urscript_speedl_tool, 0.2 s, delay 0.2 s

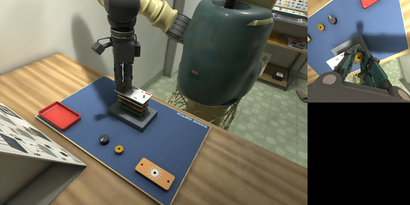R -67 350 498, 0 100 -1, -25 0 97, 22. Camera 1291, 6 65 76, 100 -10 0

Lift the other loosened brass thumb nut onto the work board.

speedl(in_tool([0.000, 0.000, -0.003, -0.02, -0.01, -1.96]), a=5)
rq_move(254)
